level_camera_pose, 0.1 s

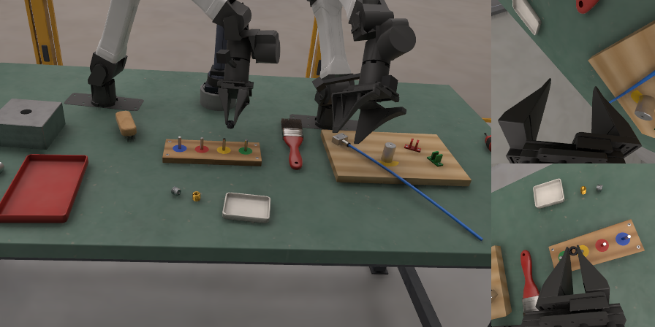R 2 481 889, -3 78 -62, -100 4 9, 15. L 246 466 834, -15 72 -68, 76 52 39, 75. Camera 576, 4 56 83, 100 -7 0
R500620472497578438400504509015 L562617458485572432576552539075

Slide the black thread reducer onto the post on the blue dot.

R490619472493579439401502514005
